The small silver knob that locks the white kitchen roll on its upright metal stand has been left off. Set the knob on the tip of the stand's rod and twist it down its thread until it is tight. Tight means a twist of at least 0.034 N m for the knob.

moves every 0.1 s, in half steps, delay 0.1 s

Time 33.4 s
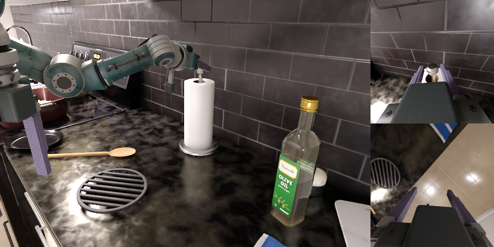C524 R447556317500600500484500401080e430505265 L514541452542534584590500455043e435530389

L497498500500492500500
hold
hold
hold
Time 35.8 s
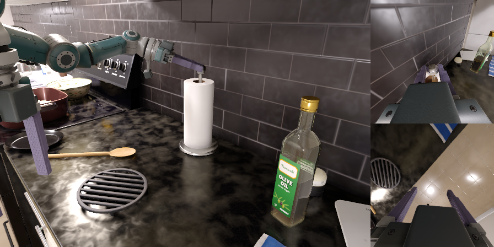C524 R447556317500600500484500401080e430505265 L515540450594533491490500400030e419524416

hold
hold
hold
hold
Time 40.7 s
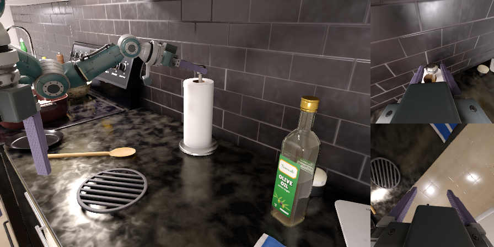C524 R447556317500600500484500401080e430505265 L515541451585534541543501410043e414539409

L495498509500428500500
L493498507500426500500
L493498505501428499500
L494496503503440500500
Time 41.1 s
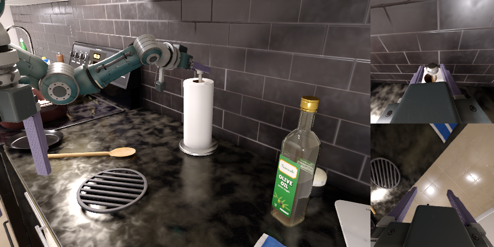C524 R447556317500600500484500401080e430505265 L514541452560534572577500436043e427538395

L496494502503456500479
L496496502501476499500
L497500500500490500500
hold
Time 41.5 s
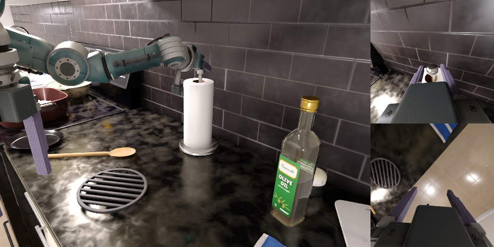C524 R447556317500600500484500401080e430505265 L514540452534533588593499464039e439525387

hold
hold
L499502501500502500500
L501502501500512500500
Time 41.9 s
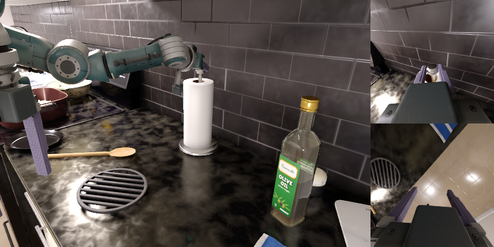C524 R447556317500600500484500401080e430505265 L514540452533533588594500465030e439524387

L501504501499526501490
L501504501499546501500e439576539
L503506500499562501500
L503506500500570500500
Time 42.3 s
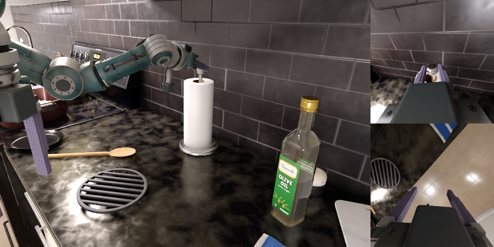C524 R447556317500600500484500401080e430505265 L514540452553534578583500444030e433534391

L503506497501572501500
L501506496501568501500e432500574
L501506493501564501500e449486562
L501506493500562503500e467472551
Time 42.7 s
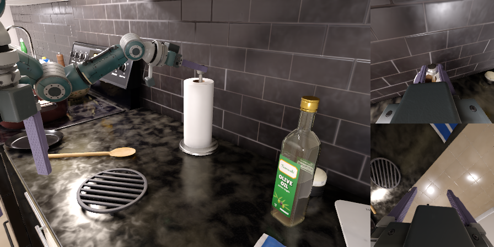C524 R447556317500600500484500401080e430505265 L515540452584533543546500411030e417540406

L500506494500558503500e489464539
L498506496500558503500e511452529
L498506496500550500500
L497504497500540500513
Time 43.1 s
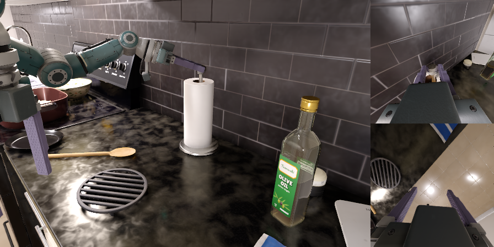C524 R447556317500600500484500401080e430505265 L515540451594533505506500400030e414533414

L497504497500524500500
hold
L500502500501502501500
hold
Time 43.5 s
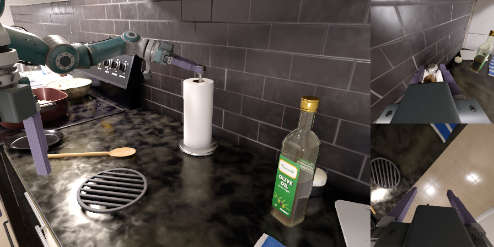C524 R447556317500600500484500401080e430505265 L515541450594533491491500400042e419524416

hold
hold
L500500503500486500500
L500502503500470500500
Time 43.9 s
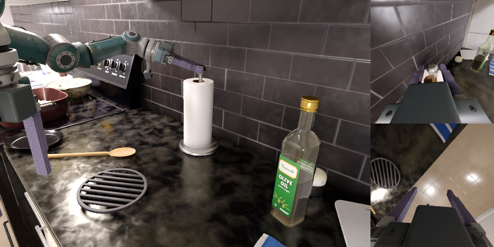C524 R447556317500600500484500401080e430505265 L515541451594533492491500400043e419524416

L500504500499456501500e464564483
L500500503500446500500
L500496503500440497500e497546465
L499496504500438497500e515536457
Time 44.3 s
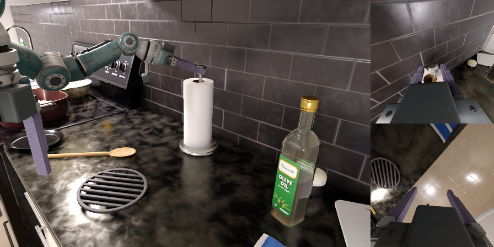C524 R447556317500600500484500401080e430505265 L515541451591534523524501403043e413535413

L499498507499438499500e535522450
L498498509499434499500e553508442
L496498507501428499500e570492429
L495498506501424499500e582472423
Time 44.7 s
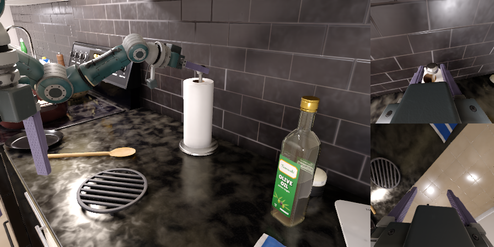C524 R447556317500600500484500401080e430505265 L515541452572534560564500423043e419540404

L493496505501430499500
L494494503503442500500
L496494502501458501480
L496496502501478501500
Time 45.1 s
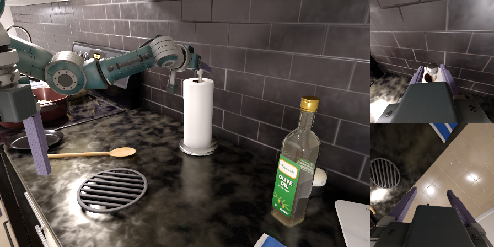C524 R447556317500600500484500401080e430505265 L514541452539533586591500458043e435531390

L497500503500492500500
hold
hold
hold
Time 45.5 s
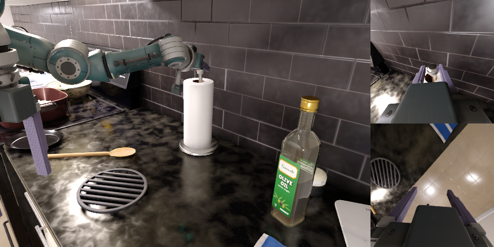C524 R447556317500600500484500401080e430505265 L514540453534533588593500464031e439524388

hold
hold
L500502500500502500500
L500502500500512500490
L500504500500528500500
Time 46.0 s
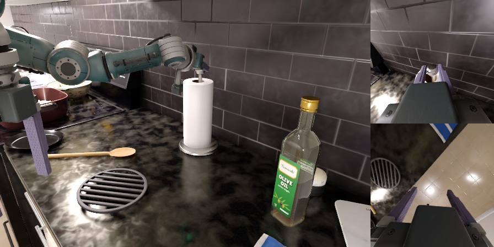C524 R447556317500600500484500401080e430505265 L514540453535533588593500463030e439525388

L503504500499548501500
L503506500499562501500
L501506499500568500500
L501506496501572501500
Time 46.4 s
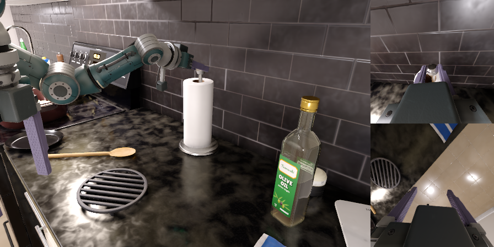C524 R447556317500600500484500401080e430505265 L515541452564534569574500433030e428538395

L501506496501568501500e434498572
L501506496501562501500e453484557
L500506494500558503500e471474547
L498506496500558503500e490464540
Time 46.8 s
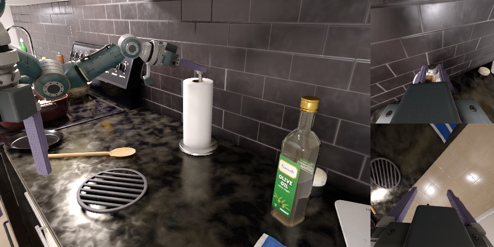C524 R447556317500600500484500401080e430505265 L515541451588533533535500406030e414539409

L498506496500556503500
L500506497501550501500
L499504499500540500513
L499504499500524500500
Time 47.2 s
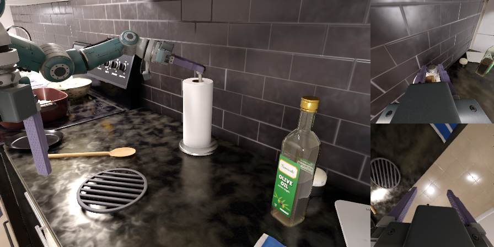C524 R447556317500600500484500401080e430505265 L515540451594533498498500400030e415530416

hold
hold
L500500500
L500500500500500500500
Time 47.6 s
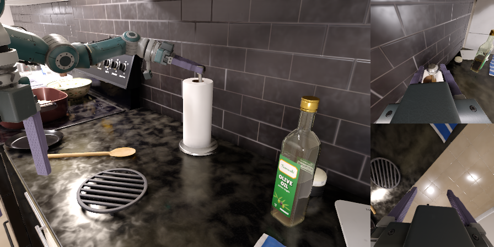C524 R447556317500600500484500401080e430505265 L515541450594533491491500400043e419524417

hold
L502500504500488500500
L502500504500474503500
L500502500500460503500e468560484
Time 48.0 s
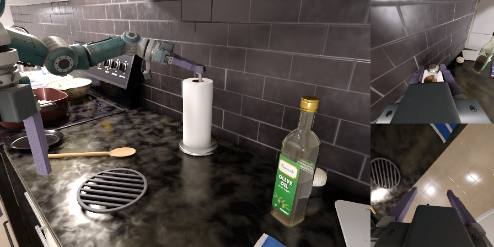C524 R447556317500600500484500401080e430505265 L515541451594534497496500400043e418525417

L500500500500450500500
L499500504500444497500
L499498504500440497500e510538460
L499498504500440497500e526524454
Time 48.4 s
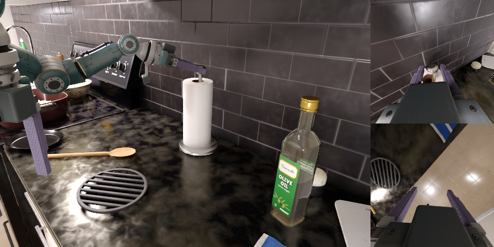C524 R447556317500600500484500401080e430505265 L515542451589534529531500405043e413537412

L497496506500434497500e546512447
L498498509500428500500
L495498509500426500500
L495496506500430500500
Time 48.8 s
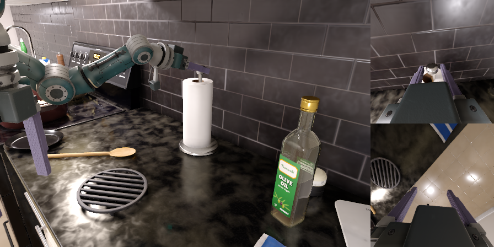C524 R447556317500600500484500401080e430505265 L515542452571534562566500425043e422540401

L494496503503438500500
L496496502503452500480
L496496502503470500500
L496498502
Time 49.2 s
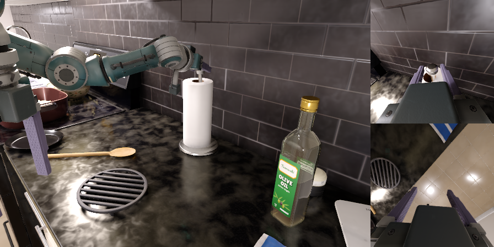C524 R447556317500600500484500401080e430505265 L514541452536533587592500462043e437528388

hold
hold
hold
hold
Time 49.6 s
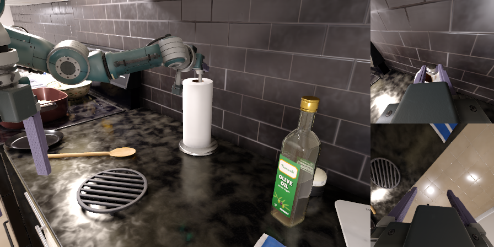C524 R447556317500600500484500401080e430505265 L514541452534533588593500464031e439524387

L501502501500508500500
L501502501499522501500
L501504501499540501490
L503506500500556500500e426574551
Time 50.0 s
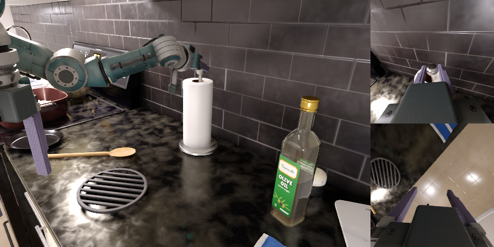C524 R447556317500600500484500401080e430505265 L514541452543534584589500455030e437529388

L503506500500566500500
L503506497499572501500
L501506496500570503500e428506575
L500506494501564501500e446490562
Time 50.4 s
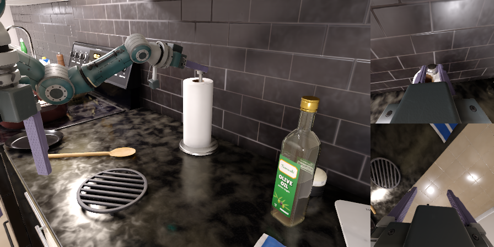C524 R447556317500600500484500401080e430505265 L515541452576533555559500419030e421540401

L500506494499560501500e463478553
L500506494500558503500e482468543
L498506496500556503500e504458531
L498506496500552503500
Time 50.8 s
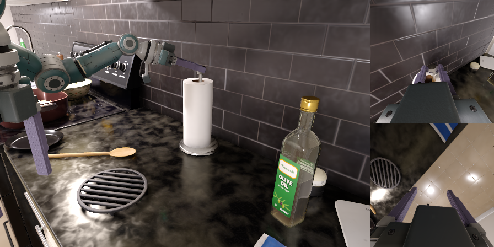C524 R447556317500600500484500401080e430506265 L515541451593533518519500402030e413536413

L500506497501544501500
L499504499500532500513
L499504499
hold
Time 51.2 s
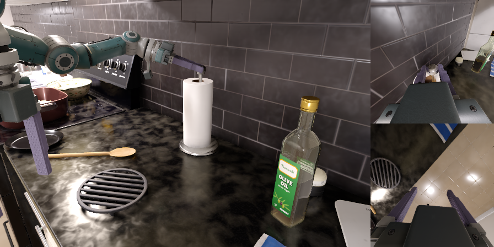C524 R447556317500600500484500401080e430505265 L515541450594533491491500400030e418525416

hold
L500498500500500500500
hold
hold
hold
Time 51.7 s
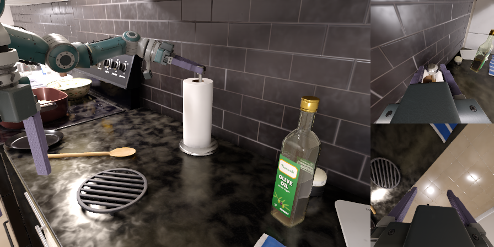C524 R447556317500600500484500401080e430505265 L515541450594533491490500400043e419524417

L502502504500486500500
L502502504501470501500
L500504500500456500500e463566485
L500500500500448500500
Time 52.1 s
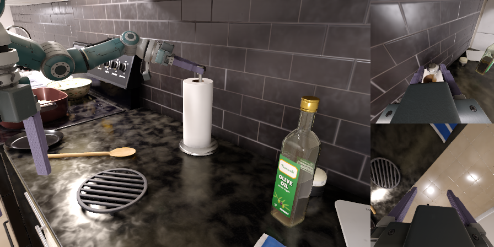C524 R447556317500600500484500401080e430505265 L515541451594534504504501400043e416529416

L500498503499442499500e494546468
L500494506500440497500e515534460
L497496506500438497500e532524450
L496498507500432497500
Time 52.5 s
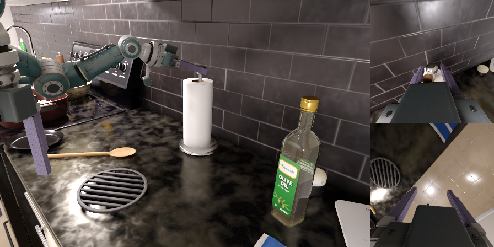C524 R447556317500600500484500401080e430505265 L515542451587534535538500407043e414539410

L495498509501428499500e573498420
L496500507500428500500e583474421
L495496506500430500500e582446434
L496496502500440500500
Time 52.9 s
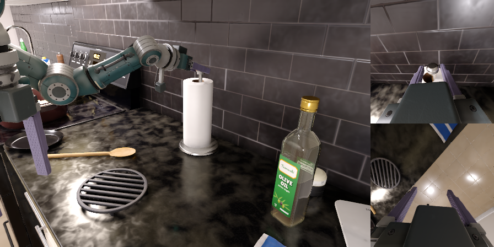C524 R447556317500600500484500401080e430505265 L514542452561534572576500435043e427538395

L496494502503456500480
L496496502503474500500
hold
hold
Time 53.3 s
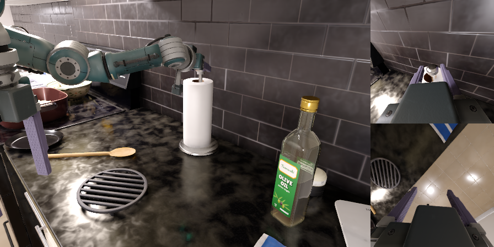C524 R447556317500600500484500401080e430505265 L514541452534533588593500464043e439525387

hold
hold
hold
L499504501499510501500
L501504501499526501490
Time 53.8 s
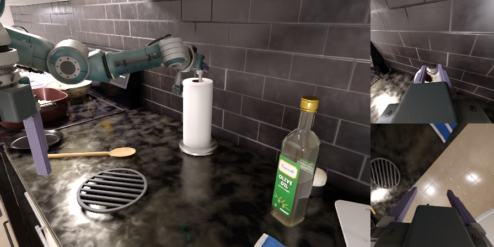C524 R447556317500600500484500401080e430505265 L514541452534533588593500464030e439524387

L501506501499544501500
L503506500500556500500
L501506499500566500500
L503506497500572503500
